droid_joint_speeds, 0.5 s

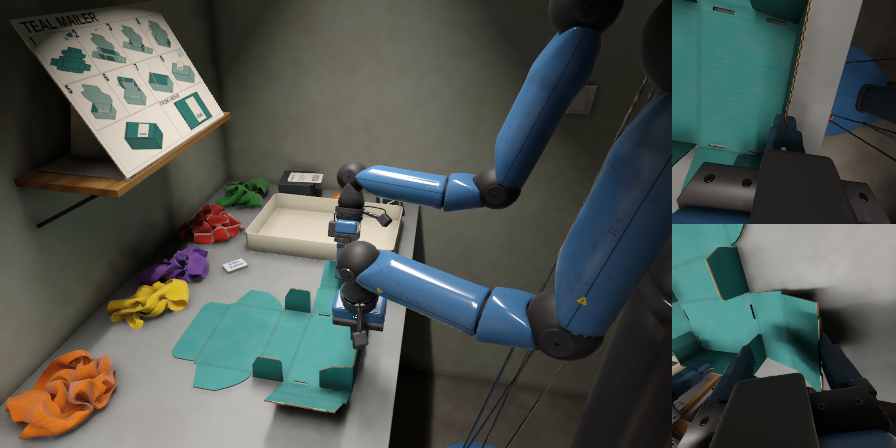R joints 9 8 84 22 -95 -7, 482 -195 901, 1 37 -93, -1 -93 -37, 80. L joints -23 2 91 12 -88 -69, 415 22 886, 0 -22 -98, -100 3 0, 3. Torso joints 824. Base. Camera 338 738 1548, 15 -86 -48, -98 -18 1

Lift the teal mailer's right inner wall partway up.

[-0.28, -0.01, 0.30, 0.02, -0.16, 0.37, 0.15, -0.03, 0.01, -0.02, -0.04, 0.01, 0.03, 1.00, 0.000, 0.000, 0.000, 0.000]
